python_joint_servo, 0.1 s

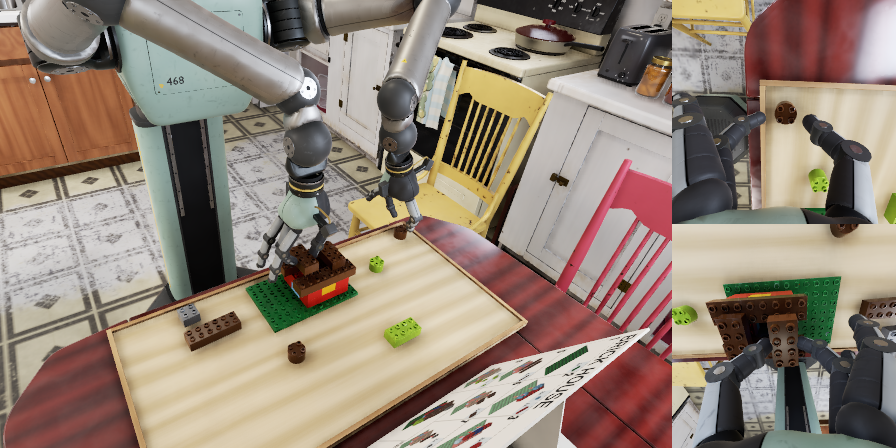R joints 117 -3 -126 91 -52 27 -88, 514 40 872, 0 -1 -100, 3 -100 1, 25, tips 0 -22 145, 23 78 145, 0 21 146, -23 78 145. L joints 116 44 -136 116 -71 -1 -27, 462 340 820, 1 24 -97, 100 -3 0, 43, tips 0 31 145, 23 -98 133, 0 -29 147, -23 -103 129. Torso joints 659. Base. Camera 1050 -279 1411, -65 47 -60, 55 83 7
right.servo_j([2.047, -0.055, -2.199, 1.583, -0.916, 0.466, -1.532])
right.gripper.move(0.025)
right.move_thumb(0.000, -0.022, 0.145)
right.move_index(0.023, 0.078, 0.145)
right.move_middle(0.000, 0.021, 0.146)
right.move_ring(-0.023, 0.078, 0.145)
left.servo_j([2.021, 0.772, -2.368, 2.020, -1.233, -0.018, -0.468])
left.gripper.move(0.043)
left.move_thumb(0.000, 0.031, 0.145)
left.move_index(0.023, -0.098, 0.133)
left.move_middle(0.000, -0.029, 0.147)
left.move_ring(-0.023, -0.103, 0.129)
torso.move(0.659)
base.move(0.000, 0.000, 0.000)

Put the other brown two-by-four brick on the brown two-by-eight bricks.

right.servo_j([2.039, -0.055, -2.202, 1.581, -0.912, 0.459, -1.530])
right.gripper.move(0.010)
right.move_thumb(0.000, 0.000, 0.136)
right.move_index(0.023, 0.078, 0.144)
right.move_middle(0.000, -0.013, 0.130)
left.servo_j([2.013, 0.774, -2.363, 2.022, -1.235, -0.027, -0.465])
left.move_index(0.023, -0.102, 0.129)
left.move_middle(0.000, -0.029, 0.146)
left.move_ring(-0.023, -0.102, 0.130)
